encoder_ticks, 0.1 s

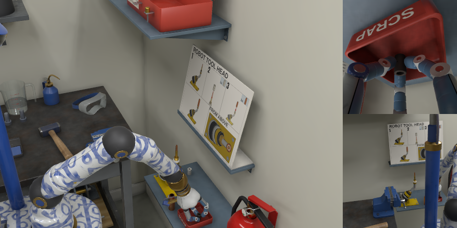R joints 28 43 32 111 -82 24 27, 599 -40 28, 41 -10 -91, 71 66 25, 15, tips 0 -15 147, 14 8 147, -13 8 146. Torso joints 494. Camera 128 -1065 1212, 27 80 -54, 95 -32 1
2363,2542,2414,3306,1117,2320,2356,15,0,-15,147,14,8,147,-13,8,146,494

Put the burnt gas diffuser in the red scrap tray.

2361,2542,2413,3306,1114,2320,2359,16,0,-16,147,15,9,147,-14,9,146,494
